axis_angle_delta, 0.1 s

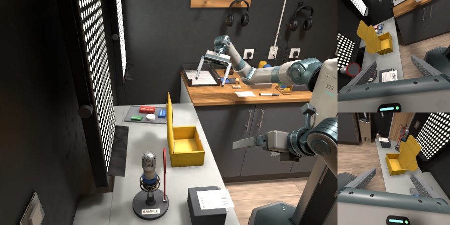R 452 -455 272, 54 62 -57, 81 -56 17, 128. L 567 99 277, 5 -73 -68, -95 19 -27, 128. Base. Camera 1013 573 754, -27 -82 -51, -95 31 1

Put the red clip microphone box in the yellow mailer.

right position: -0.1 -0.3 -0.1; rotation: 0.69 -0.55 0.47 0.2
left position: -0.1 -0.3 0.1; rotation: 0.96 -0.26 0.10 0.2
base: -0.1 -5.1 -5.2
